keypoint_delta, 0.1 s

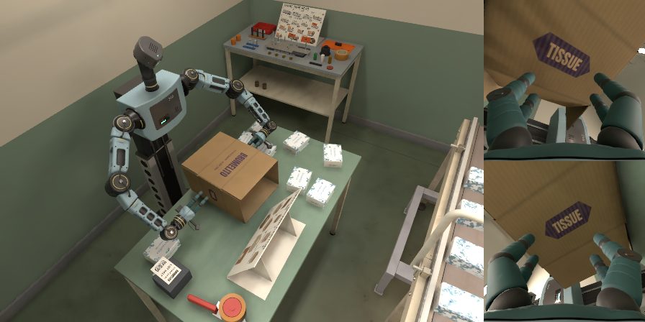R -273 1201 920, 57 0 82, -42 86 29, 85, tips 19 -51 131, 19 50 131, -19 50 131, -19 -51 131. L -36 1201 1257, -58 0 -82, 41 -87 -29, 85, tips 19 51 131, 19 -51 131, -19 -51 131, -19 50 131. Base. Camera 1338, -4 72 70, 100 6 0

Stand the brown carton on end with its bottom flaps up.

R515500528502503496507495495t500500500i500500500m500500500r500500500 L506500484495496502493503507t500500500i500500500m500500500
